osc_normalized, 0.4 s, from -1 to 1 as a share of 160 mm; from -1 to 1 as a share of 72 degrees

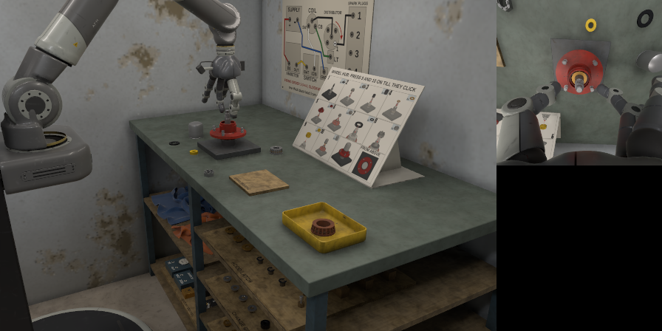R 652 127 145, 0 0 -100, 7 100 0, 66, tips 0 -46 176, 30 124 157, 0 43 178, -30 122 160. Base. Camera -48 -1168 484, 48 80 -35, 85 -52 -1

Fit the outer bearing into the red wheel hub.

[0.277, -0.248, 0.085, -0.002, 0.001, -0.128, 0.13, 0.000, 0.000, 0.000, 0.000, 0.000, 0.000, 0.000, 0.000, 0.000, 0.000, 0.000, 0.000, 0.000, 0.000, 0.000]
